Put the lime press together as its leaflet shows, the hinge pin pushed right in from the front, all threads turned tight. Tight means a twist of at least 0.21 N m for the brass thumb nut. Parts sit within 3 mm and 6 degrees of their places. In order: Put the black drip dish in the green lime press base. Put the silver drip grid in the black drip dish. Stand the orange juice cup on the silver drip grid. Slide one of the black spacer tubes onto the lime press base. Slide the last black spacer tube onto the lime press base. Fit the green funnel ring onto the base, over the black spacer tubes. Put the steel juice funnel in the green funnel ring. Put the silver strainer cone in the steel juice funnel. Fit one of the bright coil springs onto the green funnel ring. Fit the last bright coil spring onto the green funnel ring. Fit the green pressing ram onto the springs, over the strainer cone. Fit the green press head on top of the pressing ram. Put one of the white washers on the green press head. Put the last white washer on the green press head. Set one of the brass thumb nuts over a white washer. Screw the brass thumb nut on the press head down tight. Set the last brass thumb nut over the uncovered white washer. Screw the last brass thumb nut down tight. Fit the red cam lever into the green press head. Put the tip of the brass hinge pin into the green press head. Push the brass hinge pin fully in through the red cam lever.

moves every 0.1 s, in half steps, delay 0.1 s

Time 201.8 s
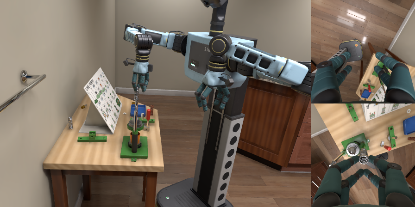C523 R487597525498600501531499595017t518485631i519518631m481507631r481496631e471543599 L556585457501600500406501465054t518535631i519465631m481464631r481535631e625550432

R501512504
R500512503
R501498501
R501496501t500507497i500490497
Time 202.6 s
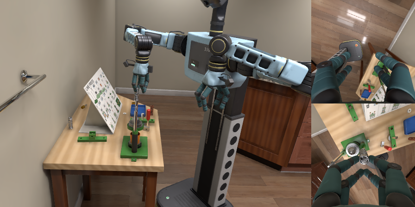C523 R487598526498600501531499595017t518486630i519519631m481507631r481496631e471544599 L556585457501600500406501465054t518535631i519465631m481464631r481535631e625550432

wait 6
R501496501503500500500
R503494500506500500500
R501492499
hold
R501498501
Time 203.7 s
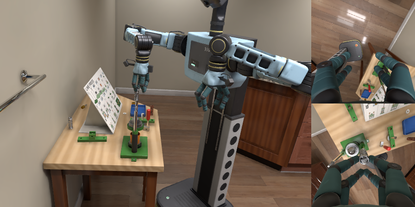C523 R487598525498600503531497595017t518486630i519519631m481507631r481496631e471543598 L556585457501600500406501465054t518535631i519465631m481464631r481535631e625550432

R503504503
R501508504
R501510504
R500510503
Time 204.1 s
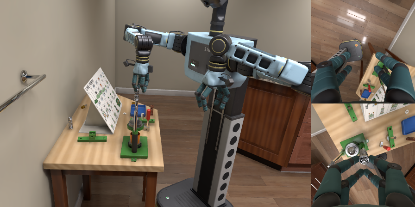C523 R487598525498600504531497595017t518486630i519519631m481507631r481496631e471543598 L556585457501600500406501465054t518535631i519465631m481464631r481535631e625550432

R501510501
hold
hold
hold
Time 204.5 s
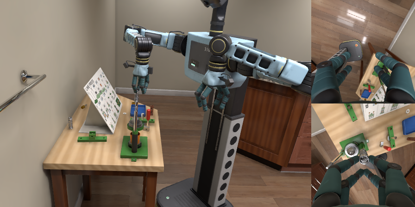C523 R487600525498600504531497595017t518486630i519519631m481507631r481496631e471544598 L556585457501600500406501465054t518535631i519465631m481464631r481535631e625550432

hold
R501528504501500501500
R501556504
R501582504
R500592503
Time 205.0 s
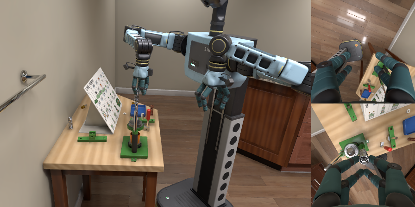C523 R487603525498600505531496595017t518486630i519519631m481507631r481496631e470545597 L556585457501600500406501465054t518535631i519465631m481464631r481535631e625550432

R500594503
R501590504
R501572504
R500552506500500500500t500504499i500492497m500492496r500509496
